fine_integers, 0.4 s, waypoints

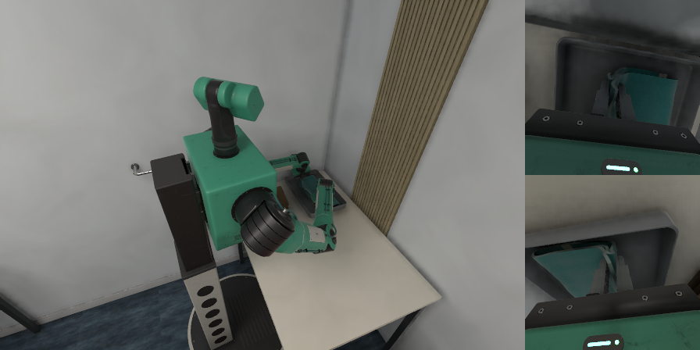R 596 187 42, 14 29 -95, -99 11 -11, 12. L 613 431 44, 14 29 -95, 99 -10 12, 11. Base. Camera -105 -644 1080, 31 72 -62, 91 -41 -2
59604,18702,4170,-19110,20928,1772,1155,61330,43101,4428,-21938,-20260,-4662,1145,0,0,0

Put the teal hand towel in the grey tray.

59057,18638,2934,-19112,20917,1766,804,60743,43159,3115,-21917,-20261,-4667,784,14,11,1
